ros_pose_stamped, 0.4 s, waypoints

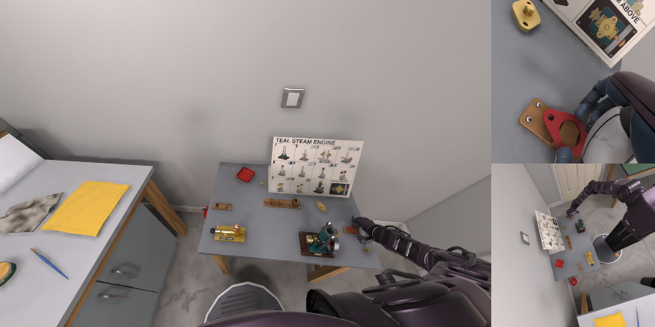R 308 -548 12, 1 -1 -100, 97 -26 1, 21, tips 13 16 91, 14 61 91, 5 37 60, -8 34 53, -18 33 48. Base. Camera 127 -17 769, 66 -11 -75, -17 -99 0
pose: {position: {x: 0.3077, y: -0.5484, z: 0.0116}, orientation: {x: 0.793, y: 0.610, z: 0.001, w: 0.004}}
gripper: {position: 0.0206}
thumb: {thumb_x: 0.0133, thumb_y: 0.0156, thumb_z: 0.0907}
index: {index_x: 0.0137, index_y: 0.0609, index_z: 0.0914}
middle: {middle_x: 0.0051, middle_y: 0.0367, middle_z: 0.0595}
ring: {ring_x: -0.0084, ring_y: 0.0340, ring_z: 0.0529}
little: {little_x: -0.0179, little_y: 0.0327, little_z: 0.0483}
base: {forward: 0.0000, left: 0.0000, turn_left: 0.000}

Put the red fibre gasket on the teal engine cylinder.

pose: {position: {x: 0.3074, y: -0.5486, z: 0.0302}, orientation: {x: 0.793, y: 0.610, z: 0.000, w: -0.001}}
gripper: {position: 0.0056}
thumb: {thumb_x: 0.0133, thumb_y: 0.0180, thumb_z: 0.0897}
index: {index_x: 0.0139, index_y: 0.0565, index_z: 0.0903}
middle: {middle_x: 0.0051, middle_y: 0.0367, middle_z: 0.0556}
ring: {ring_x: -0.0084, ring_y: 0.0341, ring_z: 0.0513}
little: {little_x: -0.0176, little_y: 0.0327, little_z: 0.0456}
base: {forward: -0.0001, left: 0.0000, turn_left: 0.000}
